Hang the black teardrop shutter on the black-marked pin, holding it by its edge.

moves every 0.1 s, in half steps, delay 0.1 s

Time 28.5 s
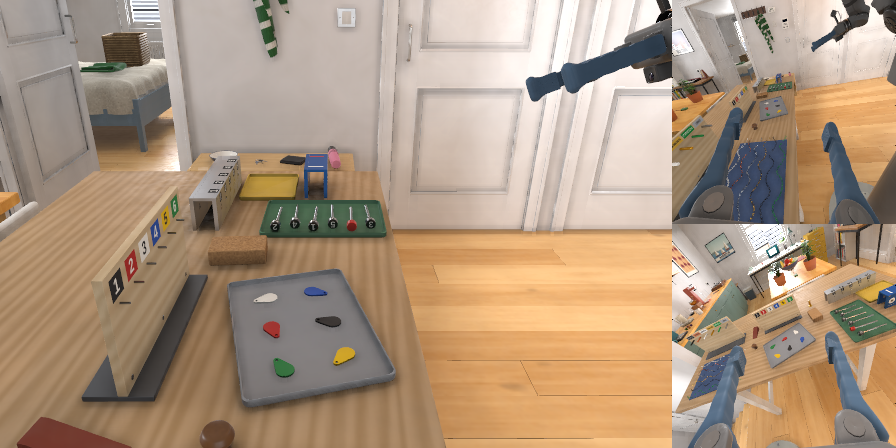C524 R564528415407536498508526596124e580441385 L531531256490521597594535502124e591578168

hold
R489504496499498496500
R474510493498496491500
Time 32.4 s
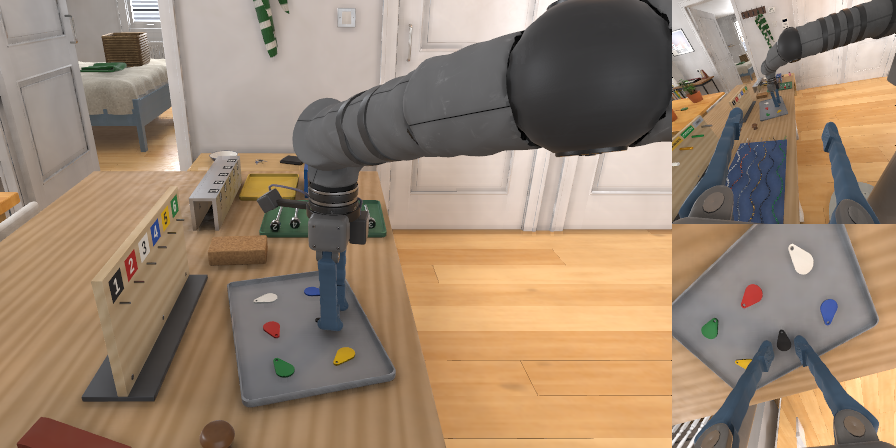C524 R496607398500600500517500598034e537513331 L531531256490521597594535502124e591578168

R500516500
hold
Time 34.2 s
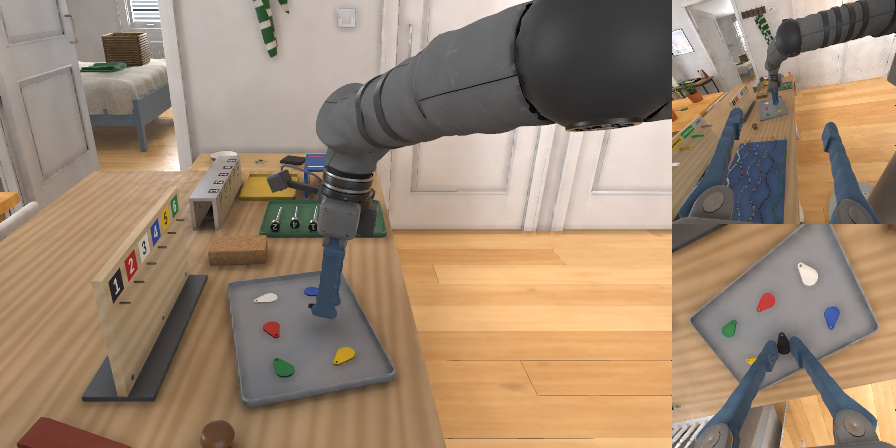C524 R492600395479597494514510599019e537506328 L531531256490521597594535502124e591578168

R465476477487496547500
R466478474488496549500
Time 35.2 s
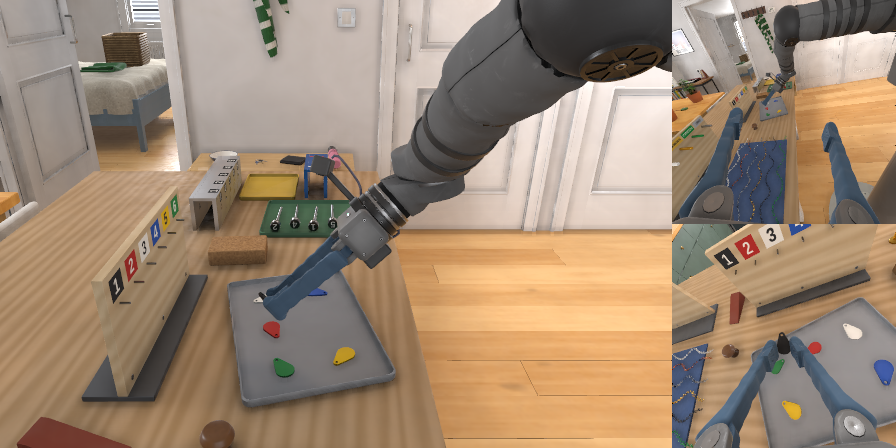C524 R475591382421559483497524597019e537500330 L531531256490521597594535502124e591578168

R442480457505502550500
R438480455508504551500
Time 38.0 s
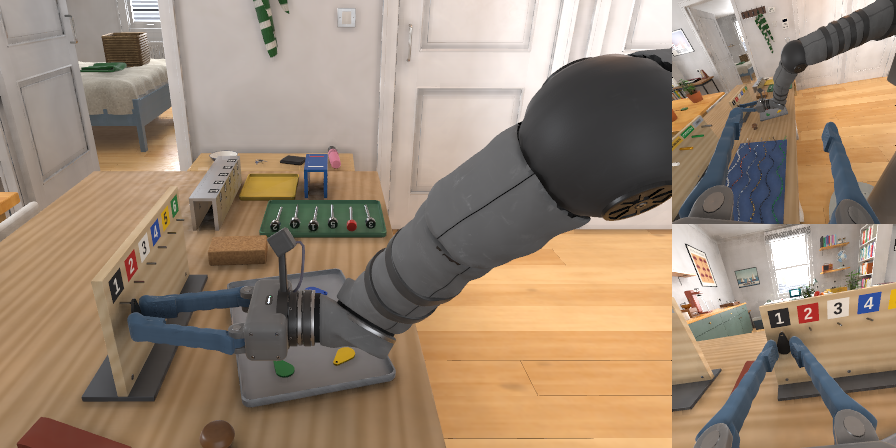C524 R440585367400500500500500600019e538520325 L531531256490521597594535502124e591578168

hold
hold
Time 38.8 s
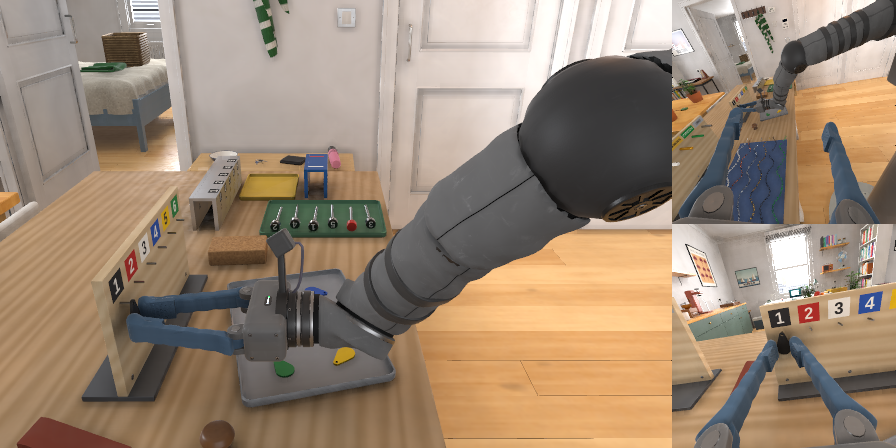C524 R440585367400500500500500600019e538521325 L531531256490521597594535502124e591578168

R497500500
hold
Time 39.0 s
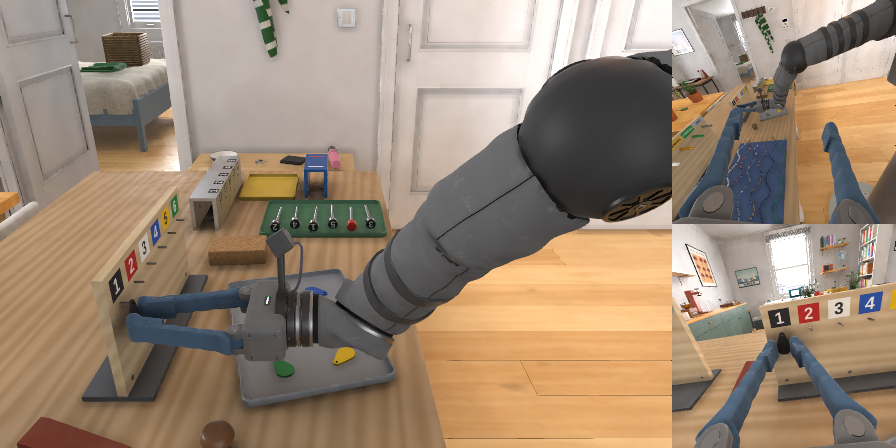C524 R440585367400500500500500600019e538521325 L531531256490521597594535502124e591578168

hold
hold
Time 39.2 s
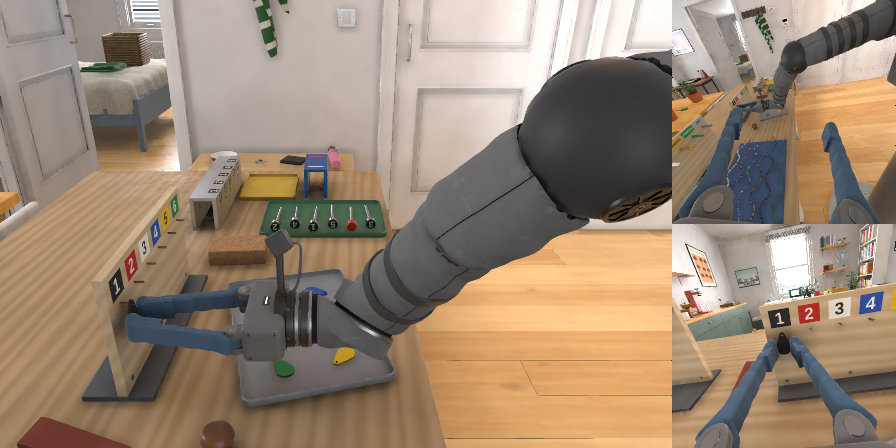C524 R440585367400500500500500600019e538521325 L531531256490521597594535502124e591578168

R498498501
R498500501
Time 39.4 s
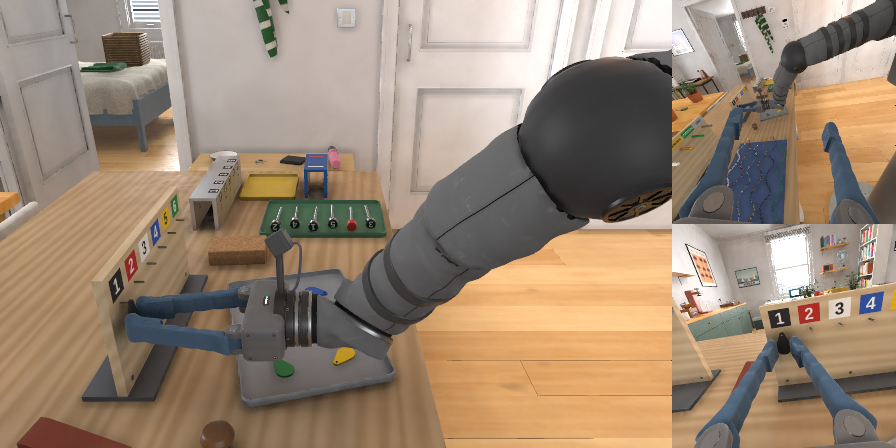C524 R440585367400500500500500600019e538521325 L531531256490521597594535502124e591578168

hold
hold
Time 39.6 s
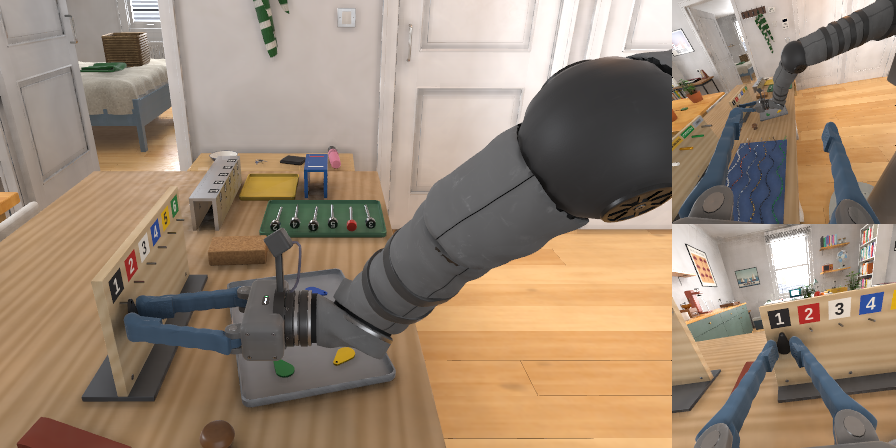C524 R439585367400500500500500600019e538521325 L531531256490521597594535502124e591578168

hold
hold
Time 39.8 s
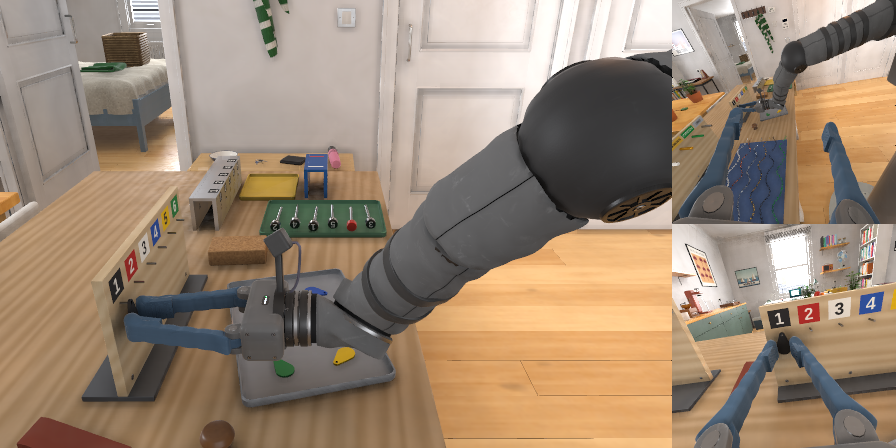C524 R439585367400500500500500600019e538521325 L531531256490521597594535502124e591578168

hold
R499500498
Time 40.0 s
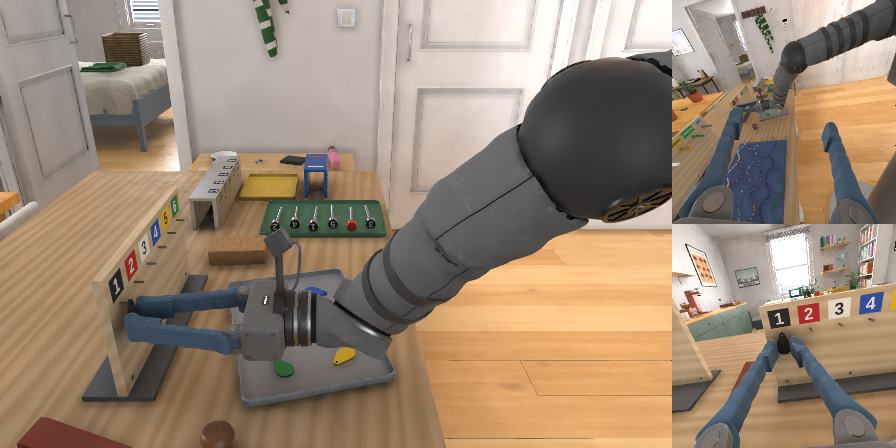C524 R439585367400500500500500600019e538521325 L531531256490521597594535502124e591578168

hold
hold
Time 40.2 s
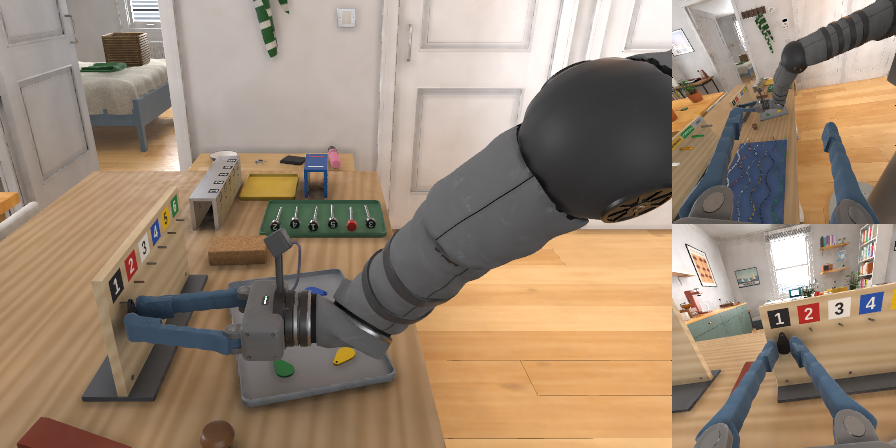C524 R439585367400500500500500600019e538521325 L531531256490521597594535502124e591578168

R500500500
hold
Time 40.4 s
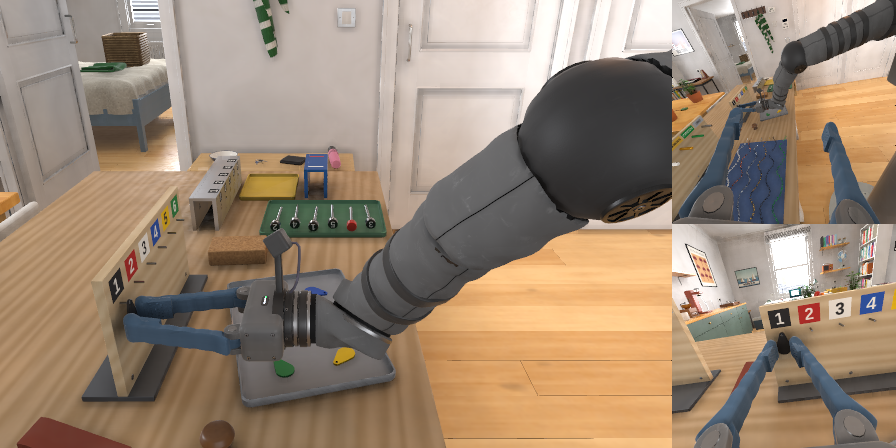C524 R439585367400500500500500600019e538521325 L531531256490521597594535502124e591578168

hold
R496500501
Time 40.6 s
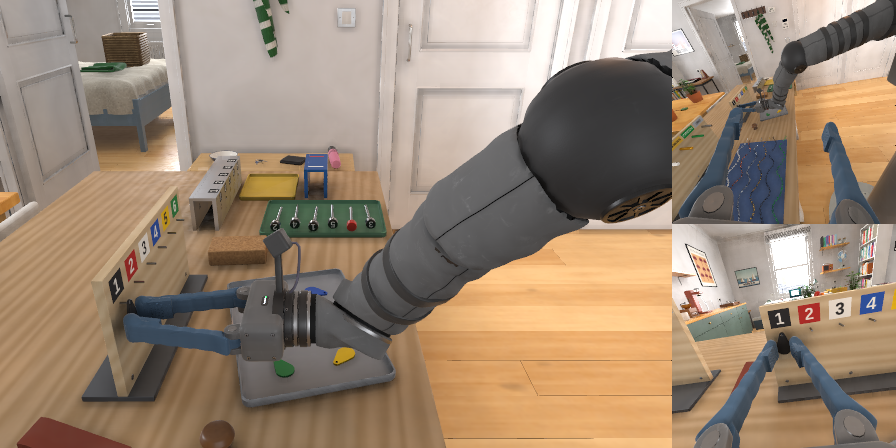C524 R439585367400500500500500600019e538521325 L531531256490521597594535502124e591578168

R493500501
R490500500
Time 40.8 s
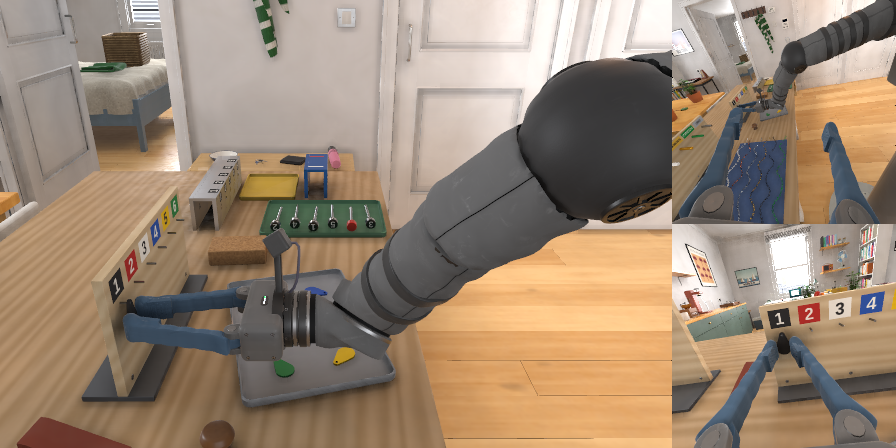C524 R439585367400500500500500600019e538521325 L531531256490521597594535502124e591578168

R492500499500500500514
R494500499
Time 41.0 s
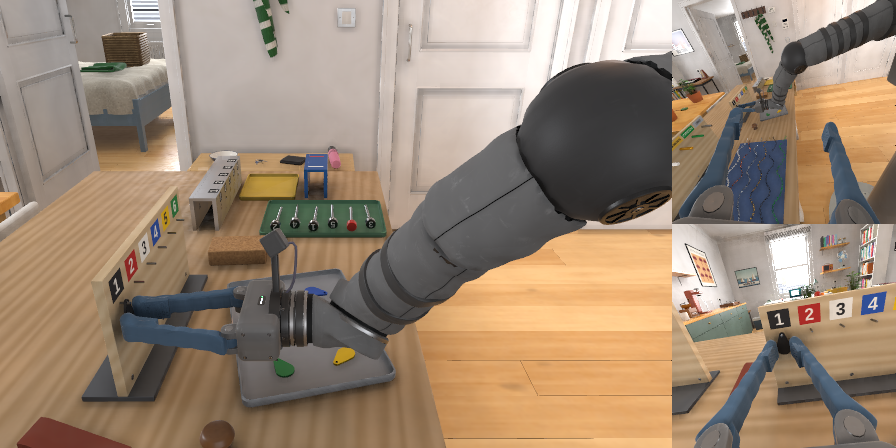C524 R438585367400500500500500600019e538522326 L531531256490521597594535502124e591578168

hold
hold
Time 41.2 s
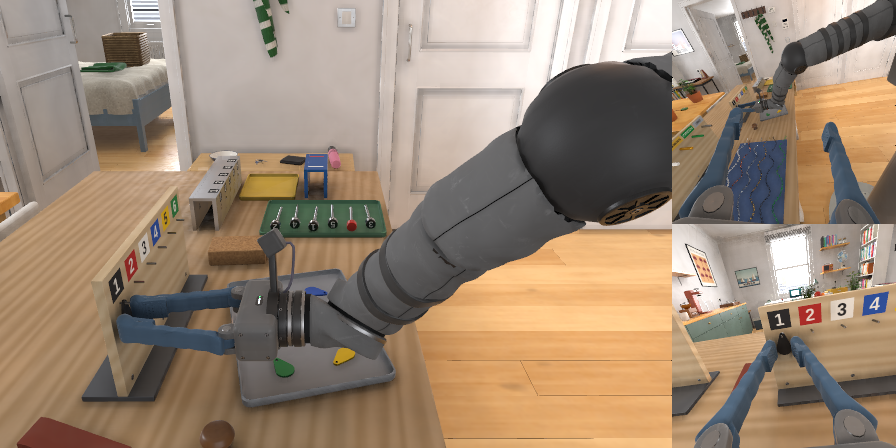C524 R438585367400500500500500600033e538522326 L531531256490521597594535502124e591578168

hold
hold
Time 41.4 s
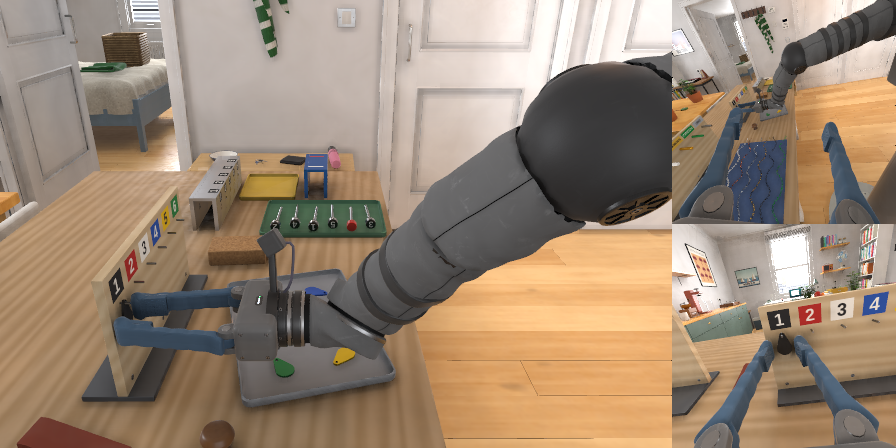C524 R438585367400500500500500600033e538522326 L531531256490521597594535502124e591578168

hold
R510500500
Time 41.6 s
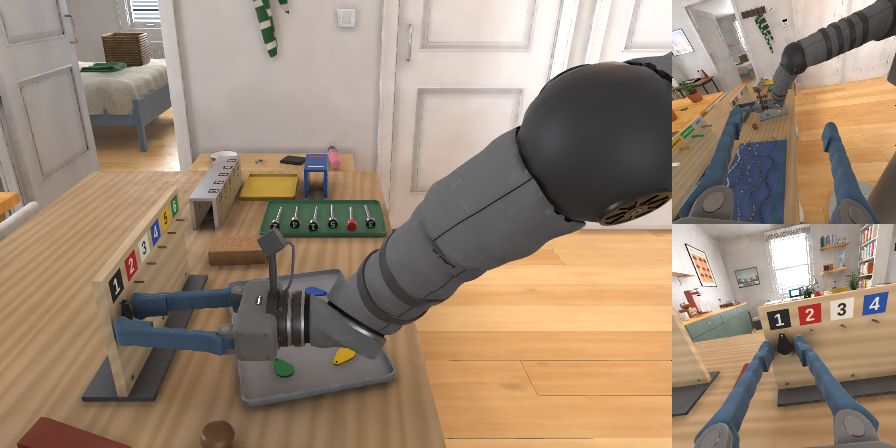C524 R438585367400500500500500600033e538522326 L531531256490521597594535502124e591578168

R521500501
R541498500e498482494
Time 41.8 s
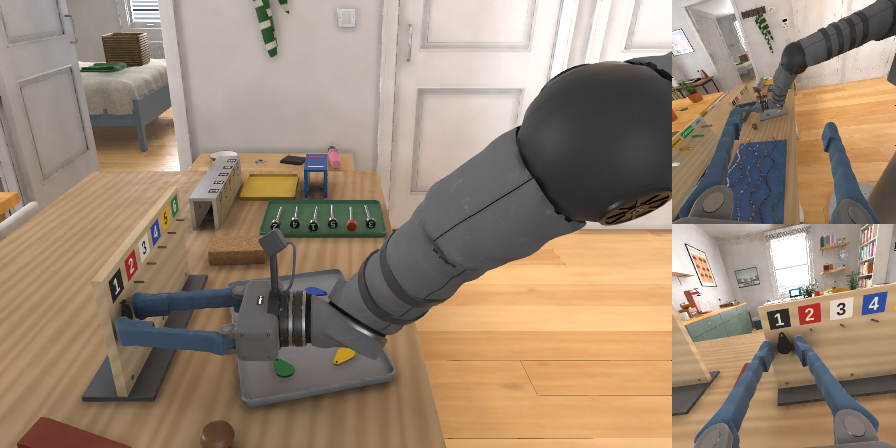C524 R439585367400500500500500600033e538521325 L531531256490521597594535502124e591578168

R557496500
R571492501
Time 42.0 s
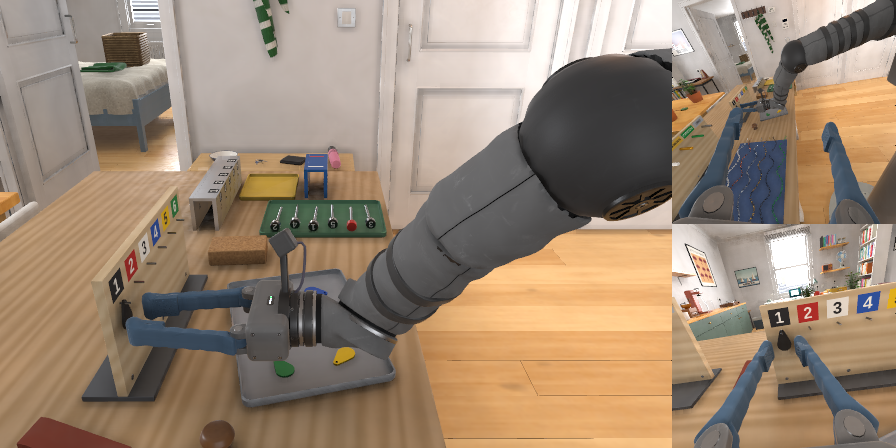C524 R443584367400500500500500600033e538519324 L531531256490521597594535502124e591578168

R577492499
R570490500
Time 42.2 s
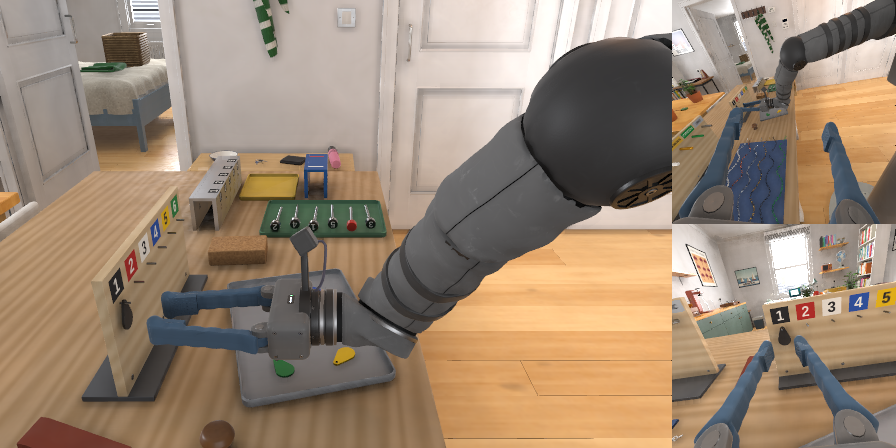C524 R450584367400500500500500600033e538517323 L531531256490521597594535502124e591578168

R558490502
R541492500
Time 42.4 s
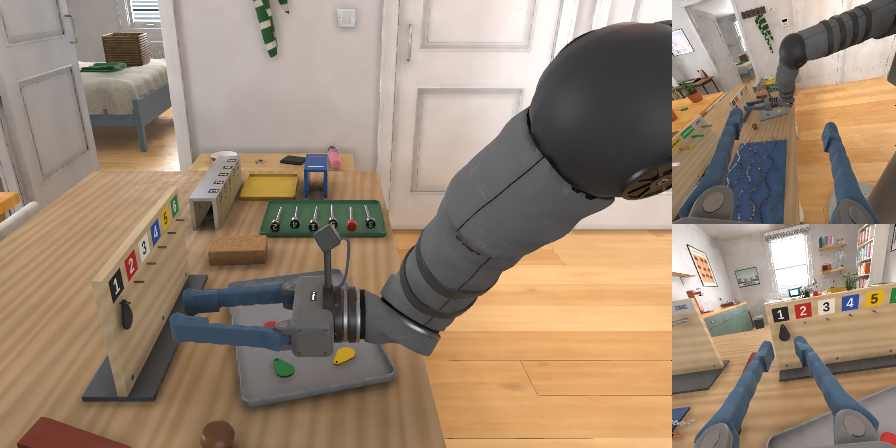C524 R455583367400500500500500600033e538515322 L531531256490521597594535502124e591578168

R527494501
hold
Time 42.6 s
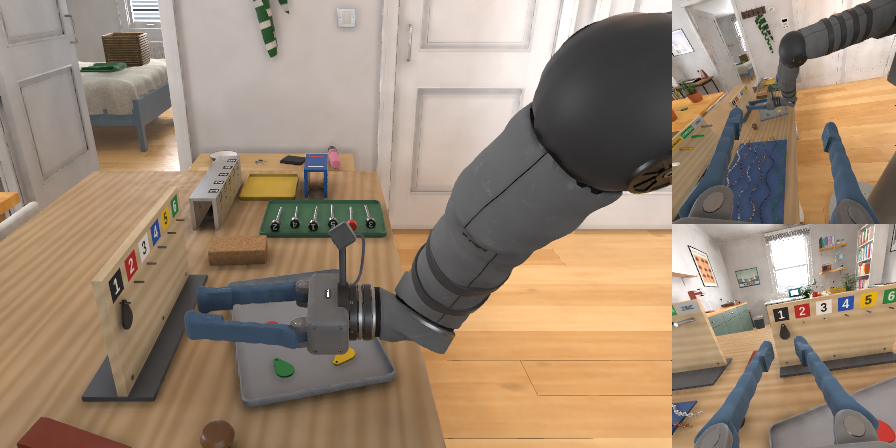C524 R458582367400500500500500600033e538514321 L531531256490521597594535502124e591578168

hold
hold
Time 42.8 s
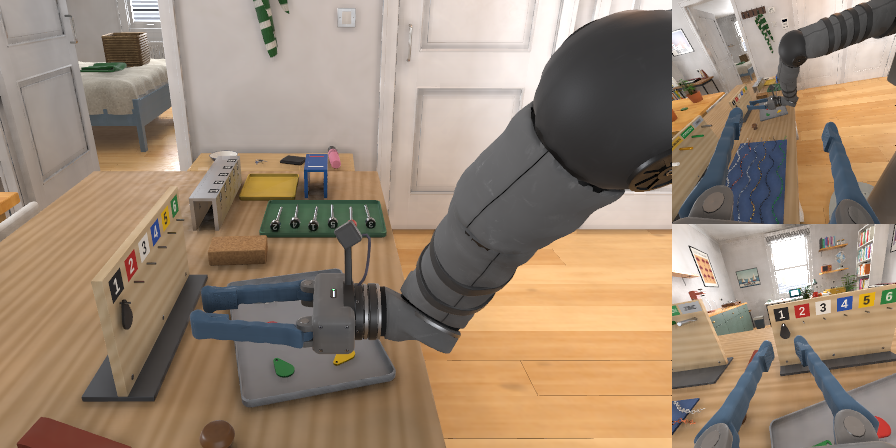C524 R459582367400500500500500600033e538514321 L531531256490521597594535502124e591578168

hold
hold
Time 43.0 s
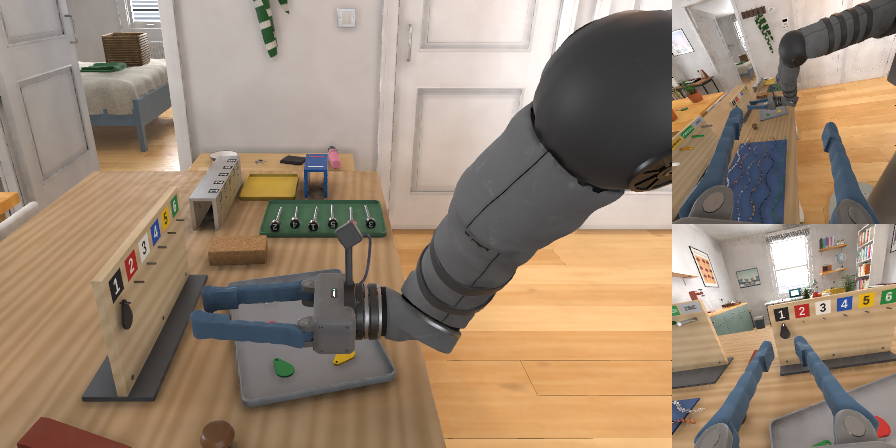C524 R459582367400500500500500600033e538514321 L531531256490521597594535502124e591578168

hold
hold
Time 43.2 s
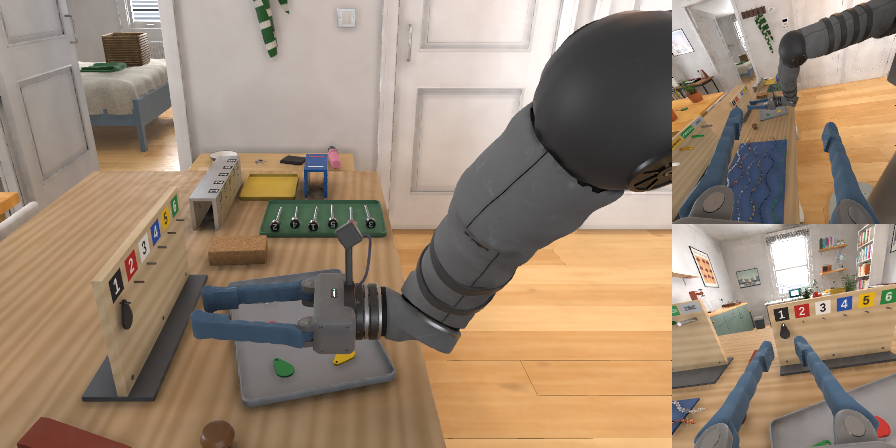C524 R459582367400500500500500600033e538514321 L531531256490521597594535502124e591578168

hold
hold
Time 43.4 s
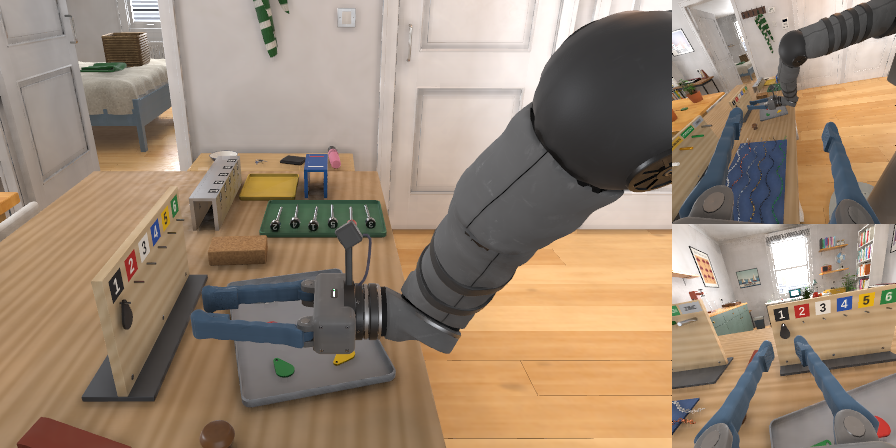C524 R459582367400500500500500600033e538514321 L531531256490521597594535502124e591578168

hold
hold
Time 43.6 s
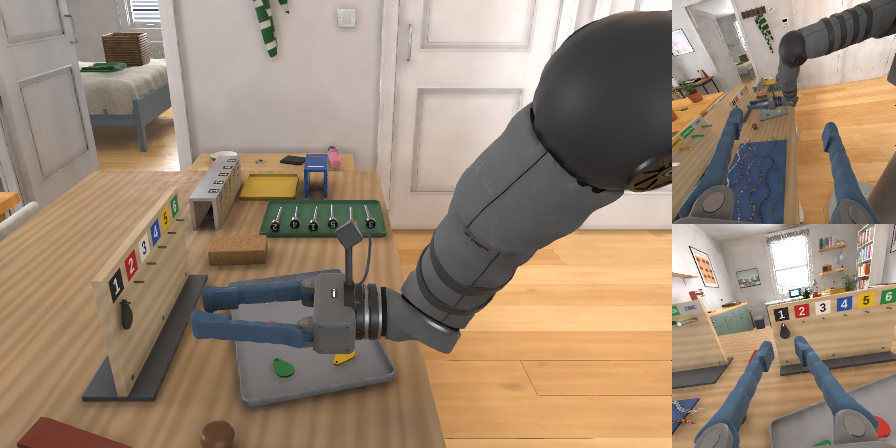C524 R459582367400500500500500600033e538514321 L531531256490521597594535502124e591578168

hold
hold
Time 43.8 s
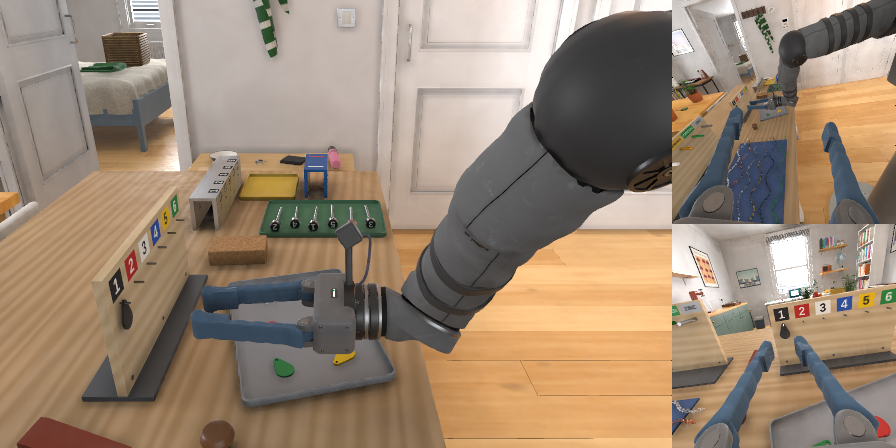C524 R459582367400500500500500600033e538514321 L531531256490521597594535502124e591578168

hold
hold
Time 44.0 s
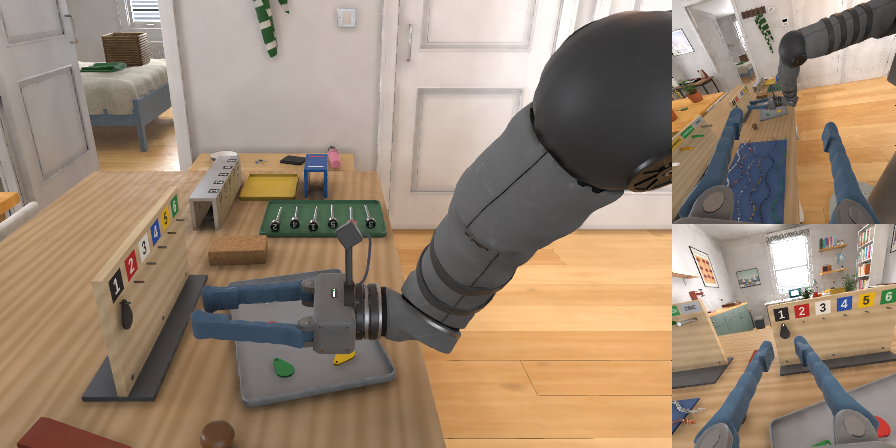C524 R459582367400500500500500600033e538514321 L531531256490521597594535502124e591578168

hold
hold
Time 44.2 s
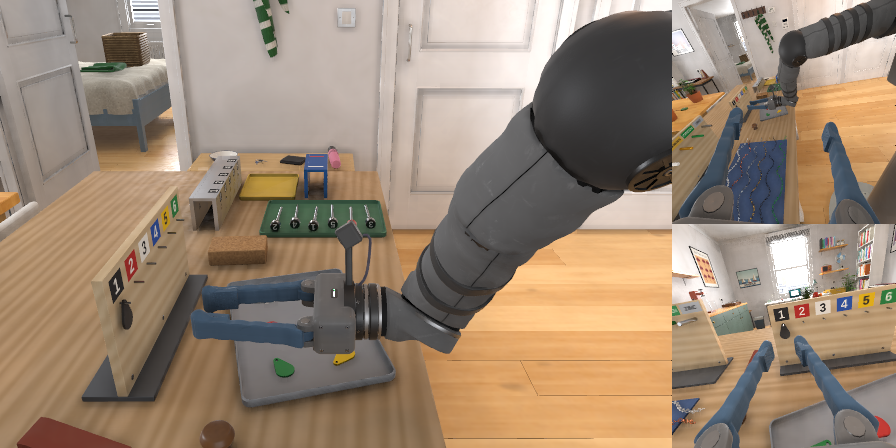C524 R459582367400500500500500600033e538514321 L531531256490521597594535502124e591578168

done
